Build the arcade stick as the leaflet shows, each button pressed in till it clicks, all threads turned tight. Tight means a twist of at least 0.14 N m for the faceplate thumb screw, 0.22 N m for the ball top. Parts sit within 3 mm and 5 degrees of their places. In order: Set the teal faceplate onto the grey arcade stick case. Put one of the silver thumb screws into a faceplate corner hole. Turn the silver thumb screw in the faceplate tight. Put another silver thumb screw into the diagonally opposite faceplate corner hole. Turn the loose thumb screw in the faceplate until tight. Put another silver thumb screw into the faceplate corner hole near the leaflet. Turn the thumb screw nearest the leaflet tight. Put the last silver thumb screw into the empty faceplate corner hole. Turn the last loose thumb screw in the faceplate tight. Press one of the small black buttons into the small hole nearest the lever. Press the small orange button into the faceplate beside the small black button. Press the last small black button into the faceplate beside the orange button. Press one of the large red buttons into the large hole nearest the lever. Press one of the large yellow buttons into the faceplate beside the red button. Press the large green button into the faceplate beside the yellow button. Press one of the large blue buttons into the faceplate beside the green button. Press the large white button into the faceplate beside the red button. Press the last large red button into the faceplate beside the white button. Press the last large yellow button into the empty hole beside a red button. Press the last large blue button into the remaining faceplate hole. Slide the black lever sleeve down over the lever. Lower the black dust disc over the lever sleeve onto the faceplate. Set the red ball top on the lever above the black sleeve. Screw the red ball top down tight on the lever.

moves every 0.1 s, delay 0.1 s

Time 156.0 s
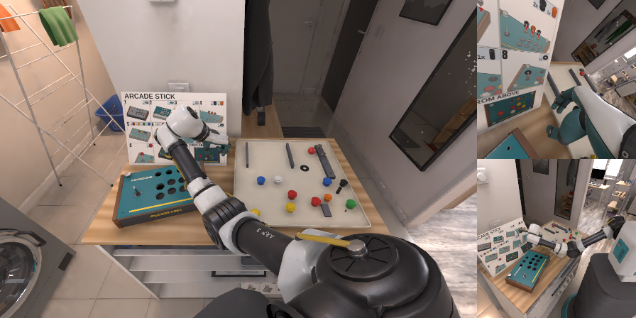C543 R481625390500600500581500558032t515523624i524570625m506570625r490541566l479539560e495608309 E462542

hold
hold
hold
hold
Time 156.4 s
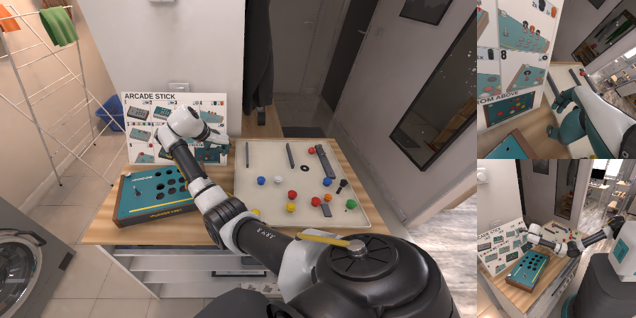C543 R481625390500600500581500558032t515523624i524570625m506570625r490541566l479539560e495608310 E462542

hold
hold
R513492505500495500500
R528487511500490500500
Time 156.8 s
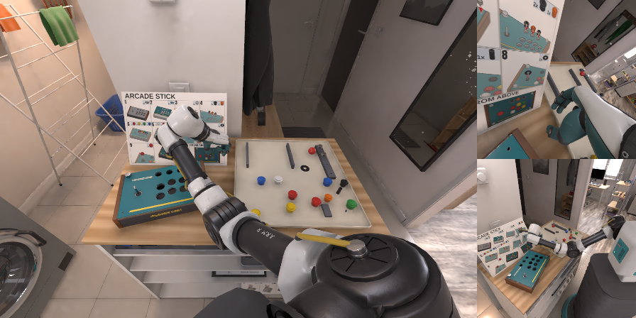C543 R481625390500600499581501559032t515523624i524570625m506570625r490541566l479539560e495608310 E462542

R543486516500487500500
R549491517500487500500
R553494516500489500500
R554496515501492500500
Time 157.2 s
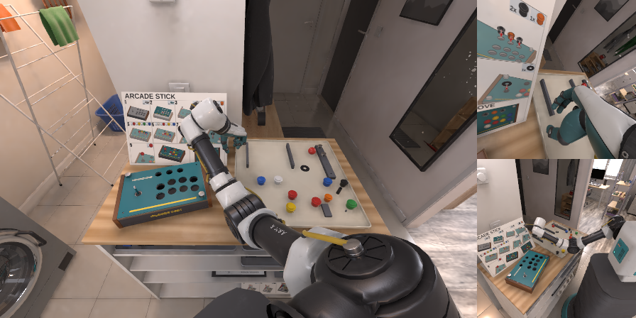C543 R498621397500600499570501571032t515523624i524570625m506570625r490541566l479539560e507611314 E462542

R555497513501494500500
R555498511500496500500
R555498510
R555499509
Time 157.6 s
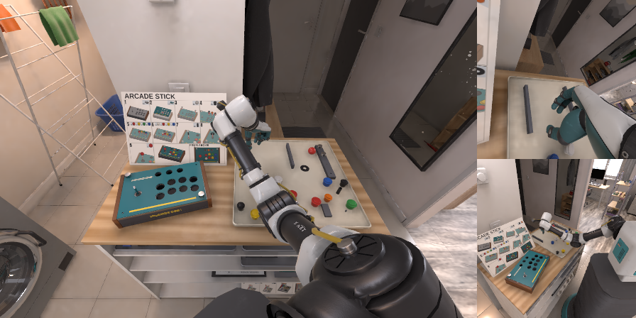C543 R519621402500600499564501577032t515523624i524570625m506570625r490541566l479539560e528612318 E462542

R556500509
R556500508501502500500
R555500507501504500500
R555501506500505500500
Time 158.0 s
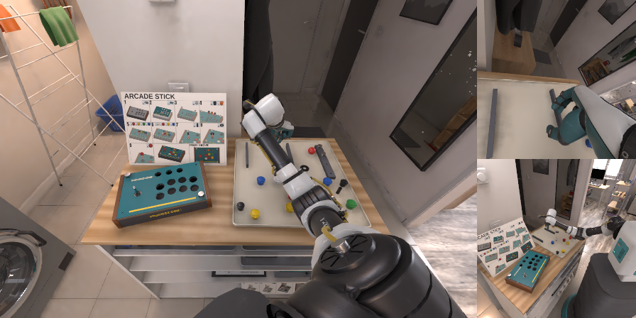C544 R541622406499600500565501576032t515523624i524570625m506570625r490541566l479539560e550608319 E462542

R555502505500506500500
R556502505500507500500
R557503504501508499500
R556504503501509499500
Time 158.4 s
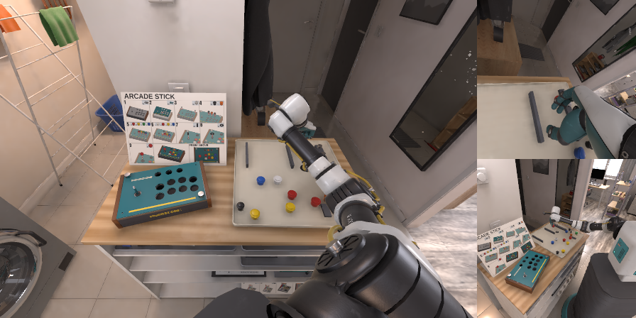C543 R563623409499600499572501570032t515523624i524570625m506570625r490541566l479539560e570599318 E462542

R555506502500510500500
R554507502500511500500
R554509502500512500500
R549512500500512499500
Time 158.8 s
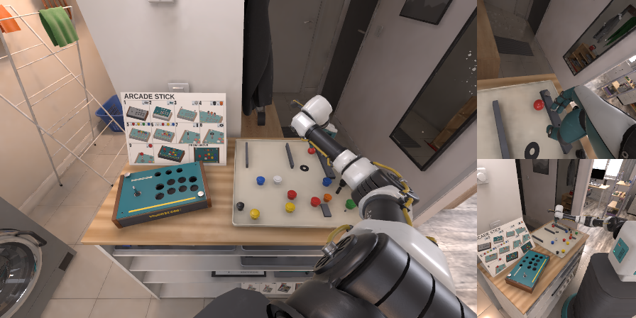C543 R585627410499600499581501559032t515523624i524570625m506570625r490541566l479539560e581589316 E462542

R538514499500510499500
R524515498501507499500
R511510498501504500500
hold
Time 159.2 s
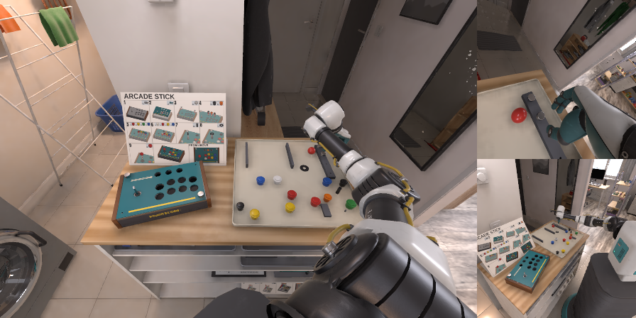C544 R598633411500600500587501549032t515523624i524570625m506570625r490541566l479539560e582588316 E462542

hold
hold
hold
R497507506500500499500
R494516513
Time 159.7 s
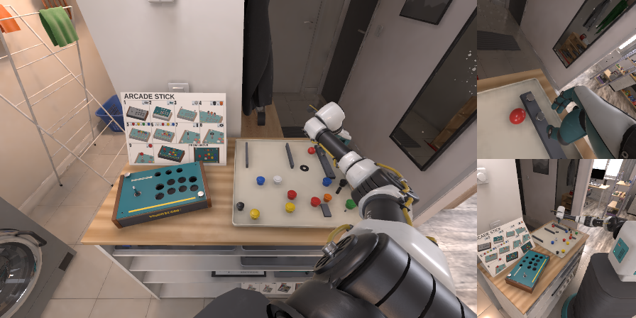C543 R599633411499600500588501548032t515523624i524570625m506570625r490541566l479539560e581589316 E462542

R492523511500500499500
R495521505
R499516500
R500510498
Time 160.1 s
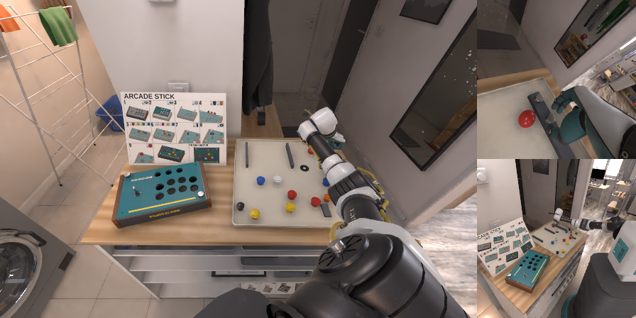C544 R597641415500600499588500548032t515523624i524570625m506570625r490541566l479539560e570595320 E462542

R500505498
hold
hold
Rt500506500i500496501m500494500
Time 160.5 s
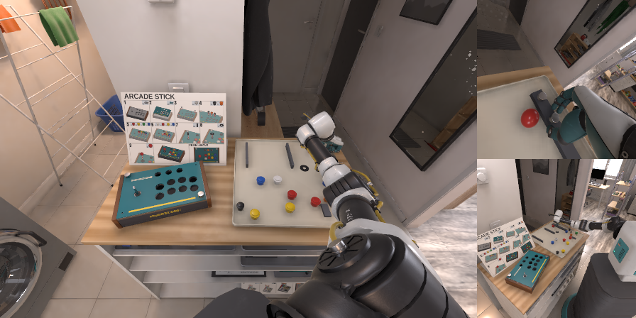C543 R597644415501600500588499548031t515523624i524570625m506570625r490541566l479539560e568596321 E462542

Rt500502500i500499501m500499500
Rt500506499i500498500m500497499r500500499l500500499
Rt501511497i499494498m500494498r500500497l500500497
Rt501514497i499492498m500492498
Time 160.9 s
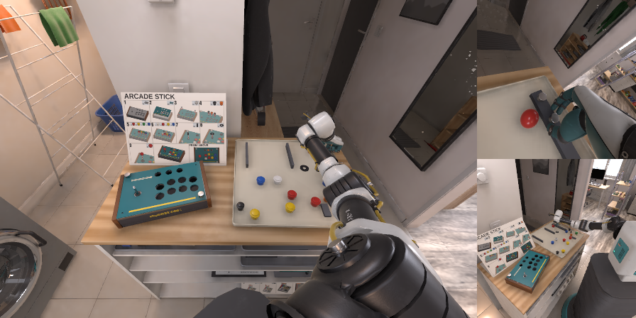C543 R598644415501600500588499548026t515527624i524568626m506567625r490541566l479539560e568596321 E462542

Rr500500497
R499499497t501509498r500500497l501501498
Rt501509497m500495498l501501498
Ri500497500m500494498r500500497l501501498
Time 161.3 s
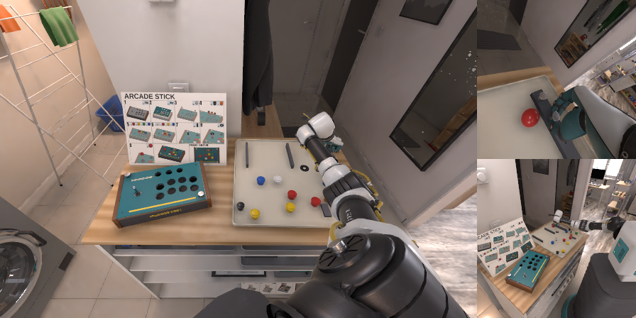C543 R597644415501600500588499548014t516534623i523563624m506563624r490541563l479540557e568596321 E462542

Rt500509498m499493498r500500497l500500498
Rl500500498
Rt500510497i499497499r500501497l500500498
hold
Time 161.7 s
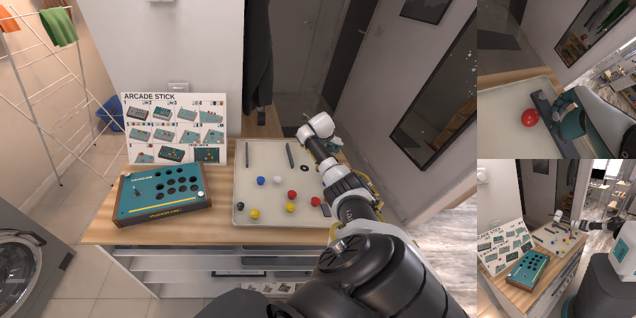C543 R597644415501600500588499548013t516533623i524562625m506562625r490540559l479540554e568596321 E462542

Rt500511497i499496499m500493498l500501498
R500497498
R500492498r499501499
R500486498
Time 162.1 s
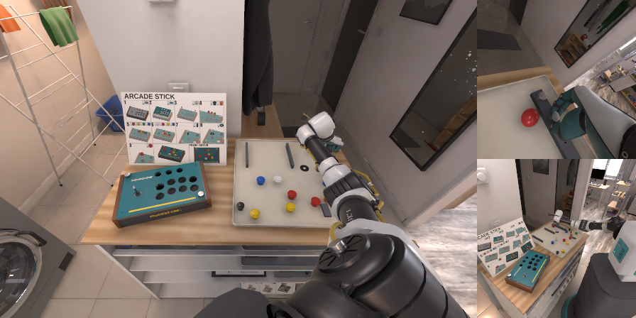C543 R597644415501600500588499548013t516534624i523562625m506562625r490541557l479541552e568596321 E462542

R499480498
R498478498500495500500
R495479498500488500500
R491482498500482500500
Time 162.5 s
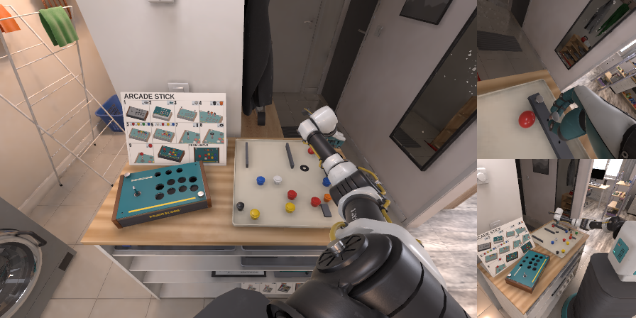C544 R597637415501600500586499552013t516534624i523562625m506562625r490542557l478542551e572594320 E462542

R486485498500480500500
R481486499500479501500
R476487499500479501500
R472488499500479500500
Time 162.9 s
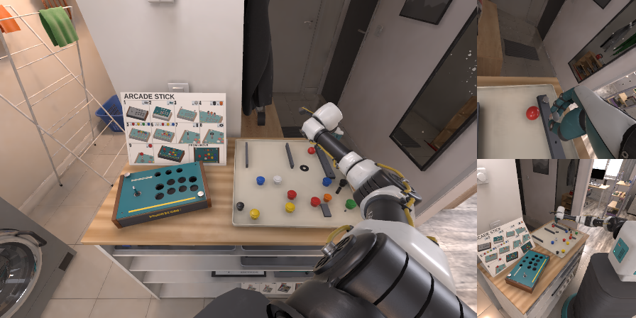C543 R591632415501600500569499573013t516534624i523562625m506562625r490542557l478542551e582589315 E462542

R468490498500480500500
R466490498500480501500
R465491497499480501500
R464492496499479500500
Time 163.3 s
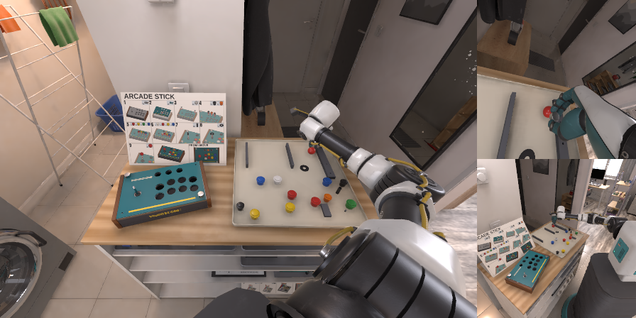C543 R579629415501600500546499589013t516534624i523562625m506562625r490542557l478542551e588583313 E462542

R462493496500479500500t499511496i500496499m500493497r500501499
R460493496500479501500
R459493496500480501500
R458494495500480501500
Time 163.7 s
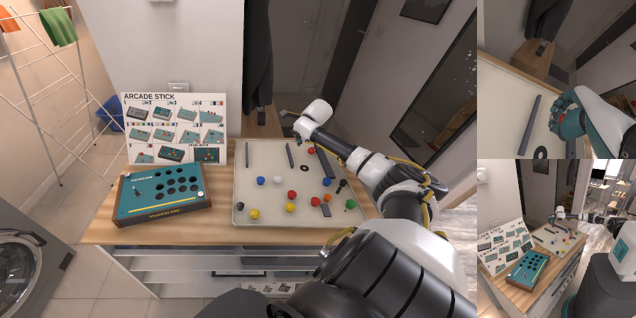C543 R564627414501600500519500598013t515534623i524562625m506562625r490543556l478542551e589581313 E462542

R458494494500480500500
R457495494500479500500
R455495493500479500500t499507498i500499499m501494497
R455496493500479500500
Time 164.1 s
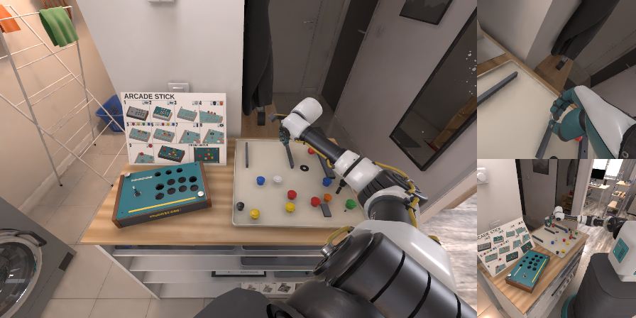C543 R547625412501600500491500600013t515534623i524562625m506562625r490543556l478542551e584588314 E462542

R455496492500480500500
R455496492500480501500i499498500
R455496491500480501500
R456496491500479500500
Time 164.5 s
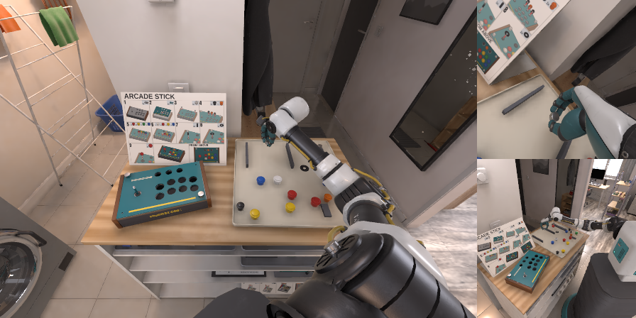C543 R530624409500600500464500593014t515533624i524562625m507562625r490543556l478542551e574597316 E462542

R456497490500479500500
R455497489500480500500
R456498488499480500500
R458498488499480500500
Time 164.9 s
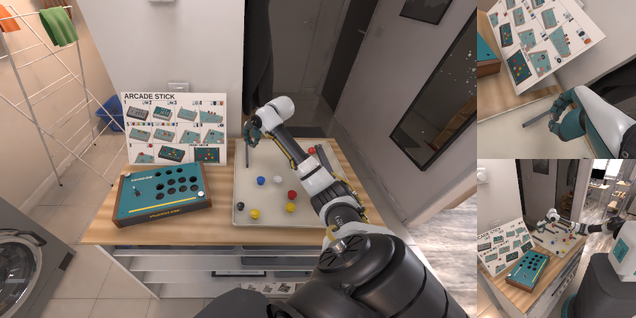C544 R513624406501600500440500580014t515533624i523562625m507562625r490543556l478542551e562603319 E462542

R461498489500481501500
R463498489500483501500
R466498490500484500500
R467498489500483500500
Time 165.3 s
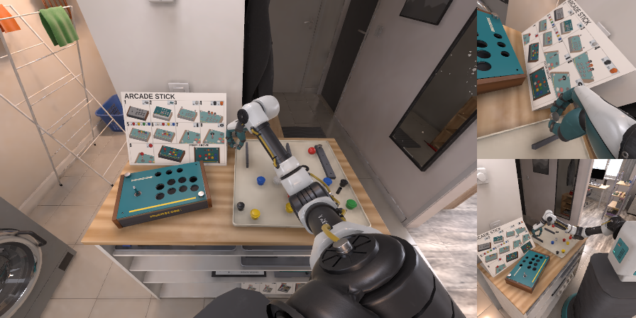C544 R498624402500600500422500562014t515533624i523562625m507562625r490543556l478542551e549607321 E462542

R466498489500482500500
R465499487500482500500t501508498i500499500m499494498
R463499486500481500500
R464500486500480500500
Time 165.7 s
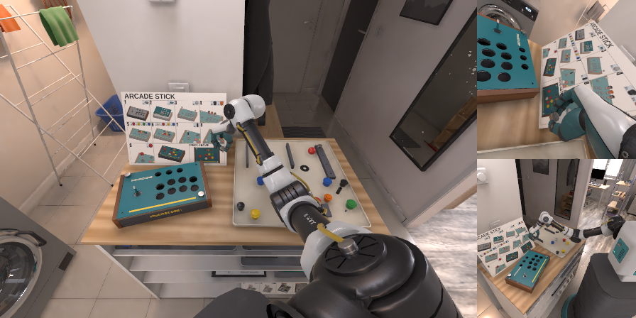C544 R484624398501600500409501542014t515533624i523562625m506562625r490543556l478542551e536607323 E462542

R465500486500480500500
R467500487500480500500
R469501487500480500500
R472501487500479500500
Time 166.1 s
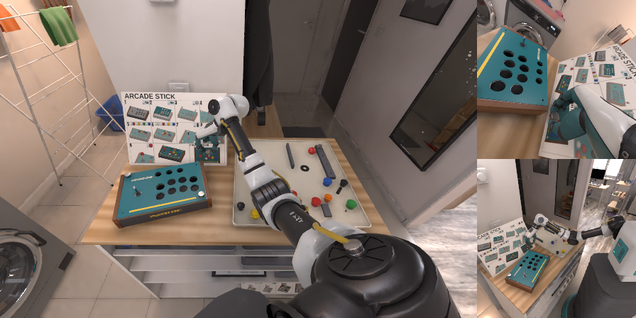C544 R471625393501600500401501515014t516533624i524563625m506562625r490543556l478542551e523606323 E462542

R475503487500479500500
R480503490500479501500
R486505492500480500500
R491503494500484500500
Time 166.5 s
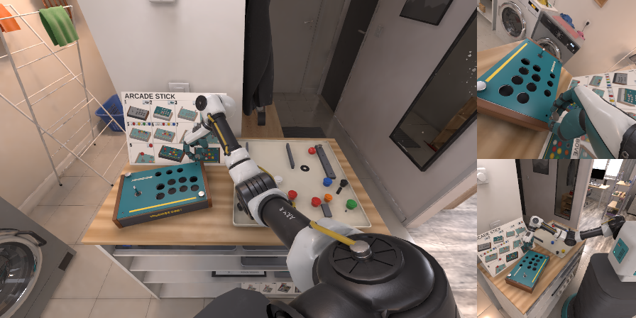C543 R462627389500600500401500487014t516533624i524563625m506562625r490543556l478542551e514601325 E462542

R496501496
hold
hold
R500498498500500500500
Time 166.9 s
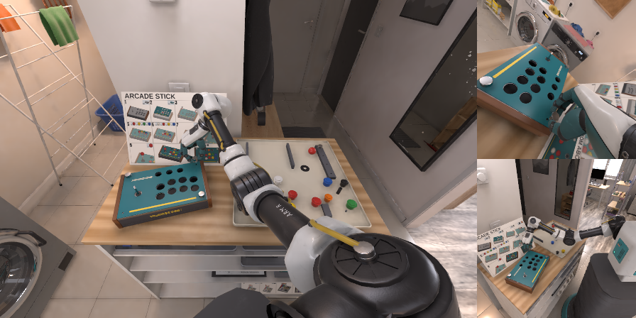C544 R460628388501600500403501476014t516533624i524563625m506562625r490543556l478542551e510598326 E462542

hold
R500499498
R500499497500500501500
hold
hold
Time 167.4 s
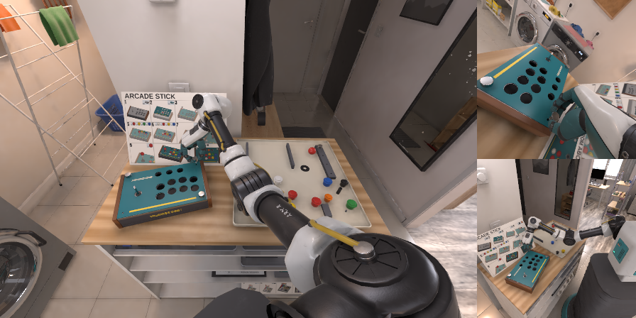C544 R460628388500600500403500476014t516533624i524563625m506562625r490543556l478542551e510599325 E462542

hold
R500502498
R501505498
R501507498
R500504499
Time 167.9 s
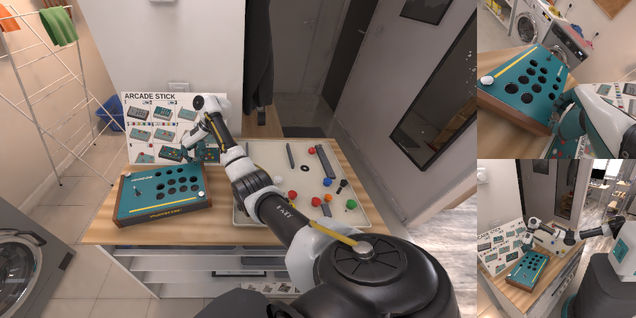C544 R460630388500600500403500476014t516533624i524563625m506562625r490543556l478542551e511599325 E462542

R500502498
hold
R500499498
hold
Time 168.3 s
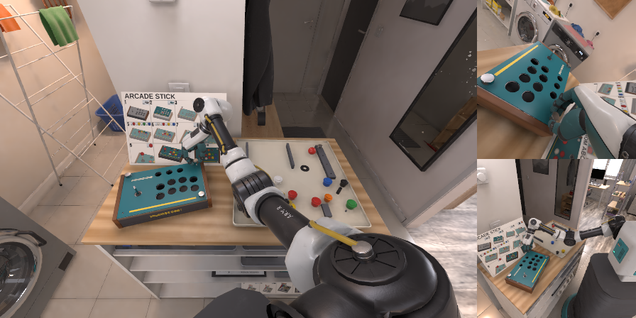C543 R460631388500600500403500476014t516534624i524563625m506562625r490543556l478542551e511600325 E462542

hold
R499500499t499509497i499497499
R499502499t499511497i499496499m500492497
R499503499t499512496i499495499
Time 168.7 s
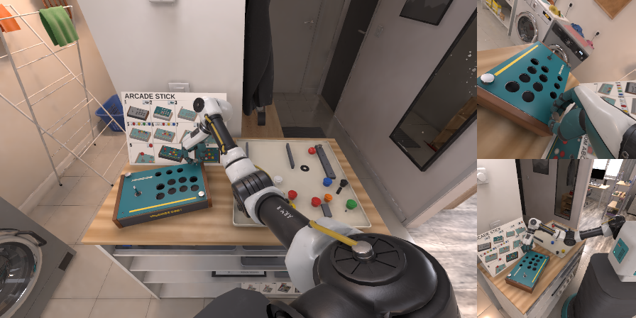C543 R460631388500600500403500476014t516534624i523563625m506562625r490543556l478542551e511600325 E462542

R500504499500503500500t500514495i499495498m500491496
R500502499500520499500
R500502498500538499500
R500499497500550500500
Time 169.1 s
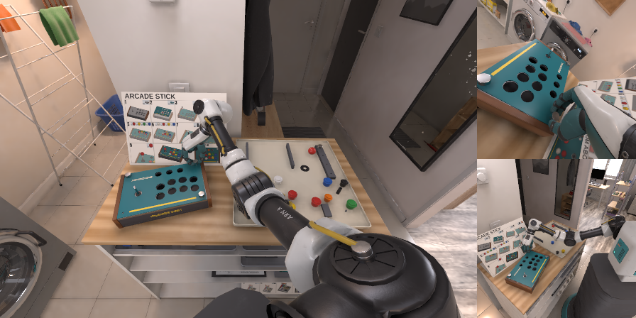C544 R460633388500600500401500485013t515534623i523562625m506562625r490543556l478542551e512602324 E462542

R500497497501554500500
R500498498501555500500
R500498498501555500500
R500497498500556499500
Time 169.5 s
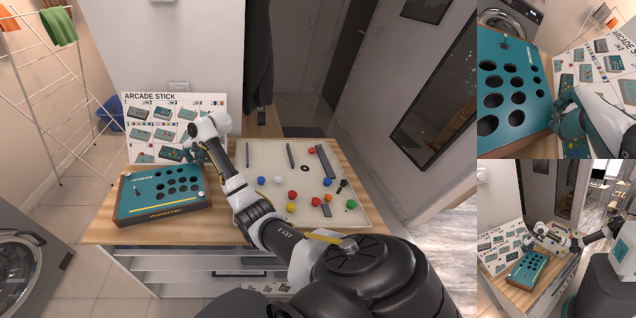C544 R460633388500600499414500552013t514534623i523562624m506562624r490543556l478542551e513615311 E462542

R500497498500556499500
R500498498500556499500
R500497498501556499500
R500497498501555498500
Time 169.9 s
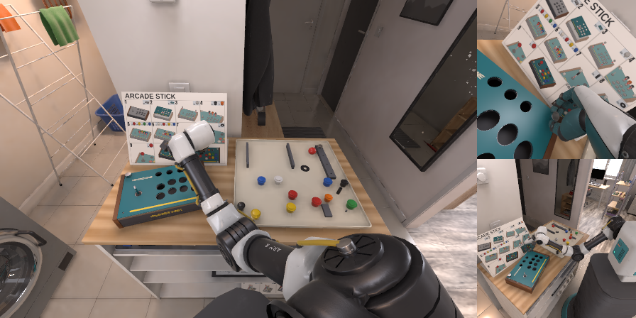C543 R460633388499600499472501596013t515534623i523562624m506562624r490543556l478542551e501618301 E462542

R500497498500553498500
R500497498500536499500
R501497498501517499500
R501497498
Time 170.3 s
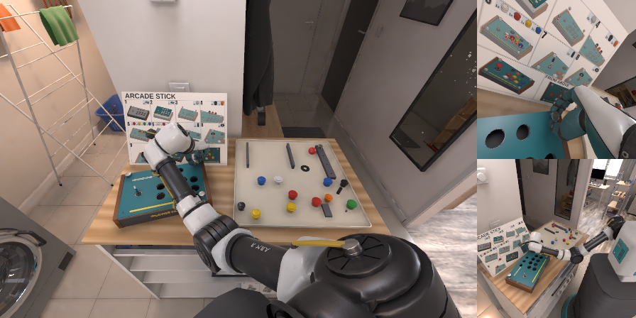C544 R460633388499600500537501593013t515534623i523562625m507562624r490543556l478542551e490612300 E462542

hold
hold
R501497498499498500500t501508498i500497500m500495499
R501496498499493500500t500501500i500499500m500499500
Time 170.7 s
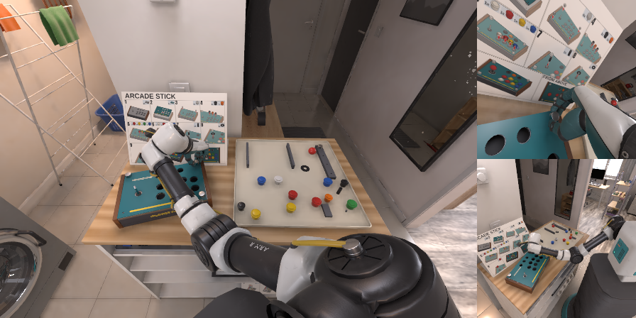C543 R460633388500600500541500591013t515534623i523562625m507562624r490543556l478542551e489612300 E462542

R501496498499476500500t500498500i500502500m500502500
R501497498500457500500t499496500i499504500m500504500
R501498499500445500500
R501498499500442500500m500502500
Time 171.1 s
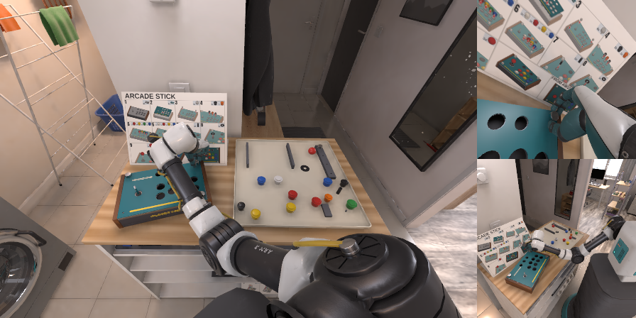C543 R460633388500600499503501600019t516531624i523566625m507565625r490543556l478542551e494615299 E462542

R500497500500443500500
R500498500500442501500t500498500i501499500r500499502l500499502
R500497500500442501500
R500497499500442501500t500497500i501500500m500501500r500498506l500498505
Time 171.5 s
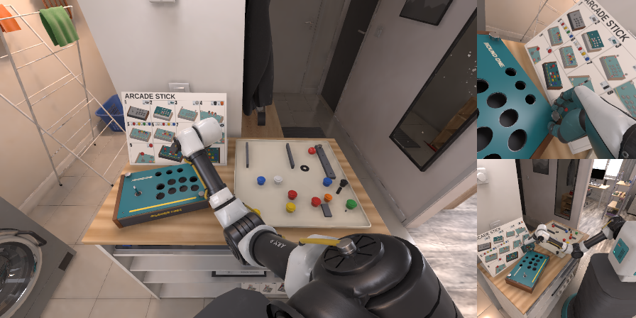C543 R460633388501600499432501574022t515529624i523567625m507566625r490542557l478541552e507618305 E462542

R500496499500443501500i500501500l500499503
R500497499499443501500t500503501i500496500m500496500r500499507l501499506
R500497500499446501500t500503501
R499497500499451502500
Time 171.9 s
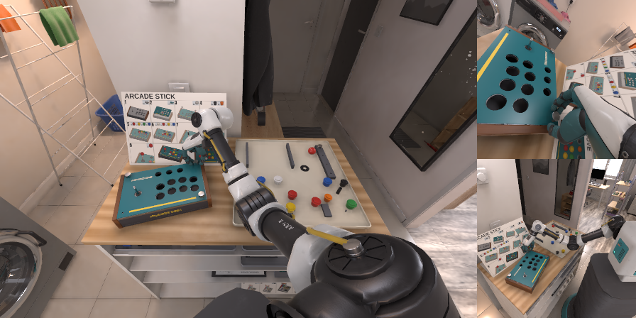C543 R460633388501600500400501506022t515528624i524565625m507565625r490540564l478539558e514609318 E462542

R500496499499464501500t500505500i500495500m500501500
R500496498500483501500t500503499i500499500m500499500
R501497497500506500500t500507498i499497499m500497499r500500499l500500499
R501498498500527500500t501512496i499495498m499494498r500500497l500500497
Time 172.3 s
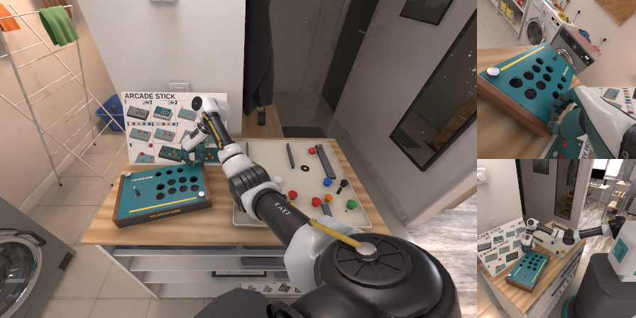C544 R460633388500600500406500467016t515531625i524562626m507564625r490540566l479539559e509596326 E462542

R501498498500541500500t501513496i499494498m499494498l501500497
R500498498501550500500t501510497r500500497
R499498498501554500500i499494498m500493497r500500497l501501498
R499498498501557500500t502511497i499493498m500492497l501500498
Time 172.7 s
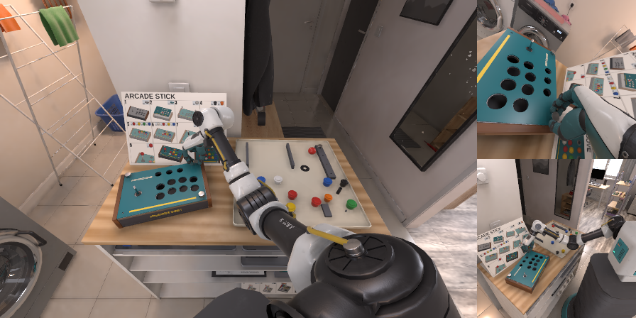C544 R460633388500600500403500522013t515534624i524561625m506563625r490540562l479539556e514609319 E462542

R499498498500557500500t502513496i498492498m500492497r500500497l500500498
R499498498500557500500m500491497r500501497l500500498
R499497498500557499500l500500498
R500498498500557499500r500501497l500501498
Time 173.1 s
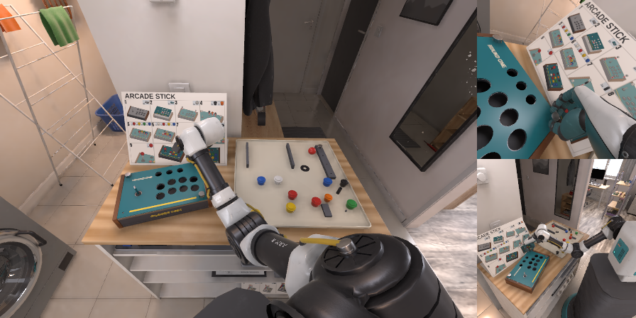C543 R460633388499600499446500584013t515534624i524561625m506563625r490541559l479540554e508618306 E462542

R500498498500557498500
R500498498500557498500
R500497498500553498500t501510497i499494498m500494498r500501499
R500497498501534499500t500503499i500498499m500498499r500501500
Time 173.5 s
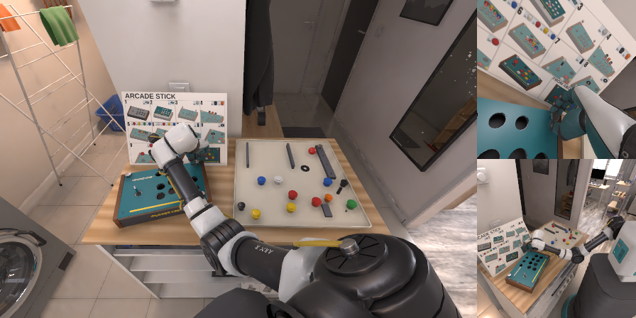C543 R460633388499600499519501598013t516534624i524562626m506562625r490541557l479540552e494615299 E462542

R501497498500509499500t500499500i500501500m500501500r500500501
R501498498499479499500t500497500i500503500m500503500
R501498498499457500500t500495500i499505500m500505500
R501499498500446500500t499494500i499505500m500505500r500498503l500499502
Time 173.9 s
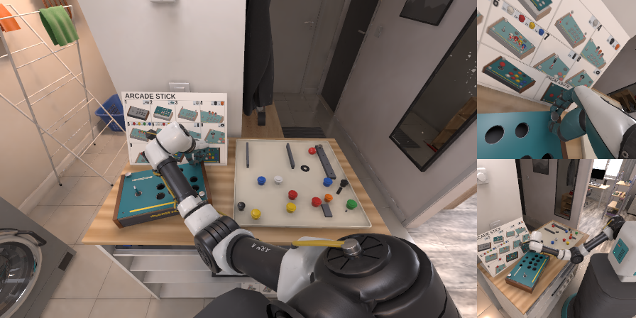C543 R460633388500600499521501598017t516532624i524564626m506564625r490541558l479541552e491613299 E462542

R501498499500443500500i499505500m500503500l500499505
R500499500500442500500i500502500r500499506
R499498500500442501500i501500500
R499498499500442501500l501499502
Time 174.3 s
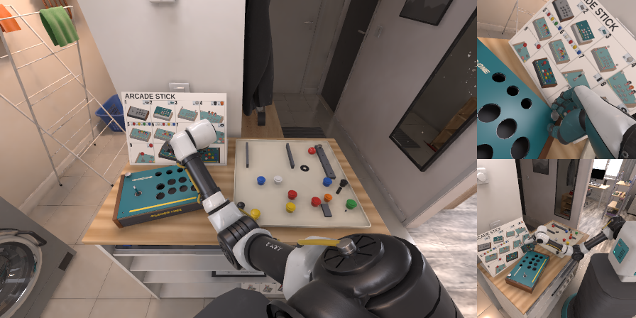C543 R460633388501600500448501586027t515526624i523569626m506568625r490540562l478539557e503618303 E462542

R500497499499442501500i500499500r500500502l500500502
R500498499499442501500r500500502
R500498499499442501500t500504501i500494500m500495500l500500502
R500497499499446502500i500494500
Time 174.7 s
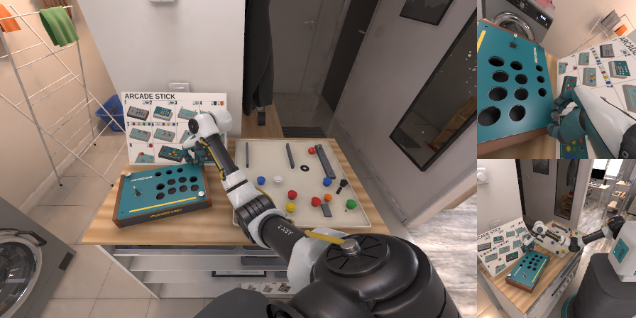C543 R460633388502600500403502525027t515526624i524568626m506568625r490540565l478539559e513612315 E462542

R500497499499451502500t500504500i500494500m500495500
R500497498499464501500t500505500i500495500m500494500
Rt500504499i500497499m500498499
R500497498500506500500t501508498i499496498m500496498r500501498l500501498
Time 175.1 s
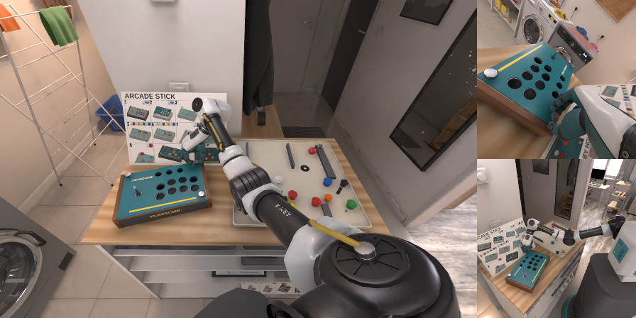C544 R460633388500600500406500467016t515531625i524562626m506562626r490540566l479539560e510598326 E462542

R501498498501527500500t501514495i499494497m500495497r500500497l501500497
R501498498501541500500
R500497498500549500500t501509497i499495499r500500497l501501497
R499497498500555500500t502509497i498494498m499493497r500500497l501500497
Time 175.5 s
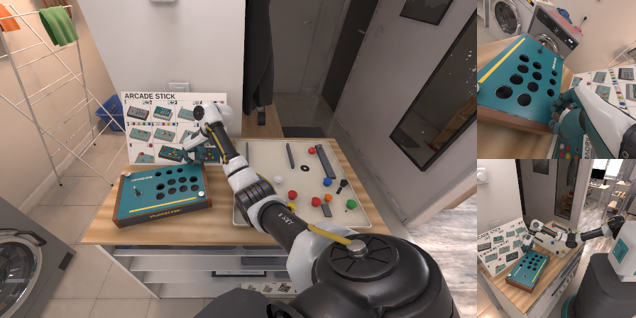C544 R460633388501600500400501504013t514534624i524561625m507564625r491540563l479539557e513605321 E462542

R499497498501557500500t502511496i498493498m499492496
R499497498501558500500t502513495i498492497m499491496r500500497l500500498
R500497498501557500500t502513496m500492497l500500498
R500497498500557499500r499501497l500500498
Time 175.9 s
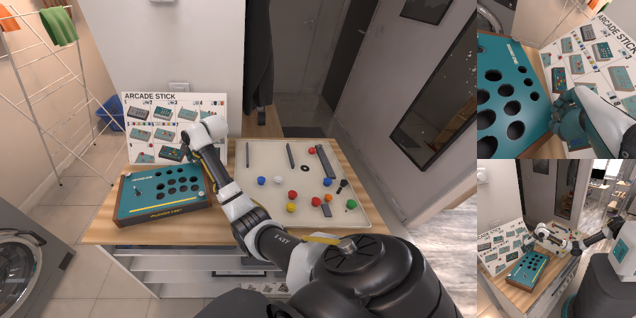C543 R460633388500600499431500572013t515534623i524561625m506563625r491540560l479540554e511617309 E462542

R500497498500557499500l500501498
R500497498500557499500
R500497498501557498500
R500497498500554498500t501510497i499494498m500494498r500501499
